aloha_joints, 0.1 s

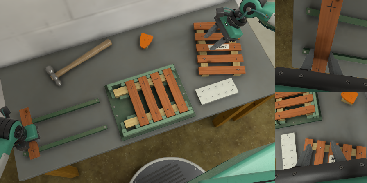R joints 55 71 -63 100 -76 70 -60, 550 -371 153, 7 49 -87, 99 -14 0, 48. L joints 53 67 -69 105 73 -81 29, 520 413 70, 0 0 -100, -12 -99 0, 35. Torso joints 720. Base. Camera 198 132 1060, 30 -16 -94, -45 -89 0
[0.929, 1.177, -1.200, 1.832, 1.279, -1.410, 0.511, 0.32, 0.966, 1.244, -1.097, 1.754, -1.328, 1.217, -1.054, 0.44, 0.720, 0.000, 0.000, 0.000]

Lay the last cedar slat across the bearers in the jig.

[0.952, 1.125, -1.213, 1.907, 1.258, -1.460, 0.629, 0.23, 0.966, 1.243, -1.097, 1.753, -1.328, 1.218, -1.055, 0.44, 0.720, 0.000, 0.000, 0.000]
